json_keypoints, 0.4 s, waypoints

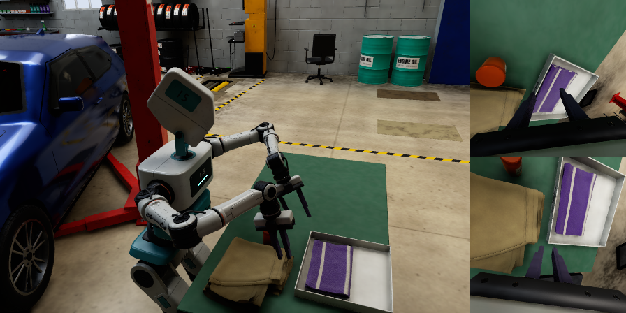R 534 -179 170, 28 0 -96, 96 0 28, 21. L 544 79 156, 48 -20 -85, 78 55 31, 62. Base. Camera 724 -1172 1022, -31 85 -42, 94 33 -3
{"right": {"points": [499.4, -179.5, 284.6, 513.7, -179.4, 163.6, 553.4, -179.6, 175.4]}, "left": {"points": [486.2, 103.5, 258.0, 576.0, 101.8, 168.5, 512.2, 56.5, 143.1]}, "base": [0.0, 0.0, 0.000]}

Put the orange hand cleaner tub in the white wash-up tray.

{"right": {"points": [438.2, -210.2, 301.7, 460.8, -212.6, 182.1, 499.3, -216.1, 196.6]}, "left": {"points": [402.2, 97.5, 235.6, 502.5, 105.3, 156.7, 457.2, 31.1, 141.1]}, "base": [0.1, 0.0, 0.000]}
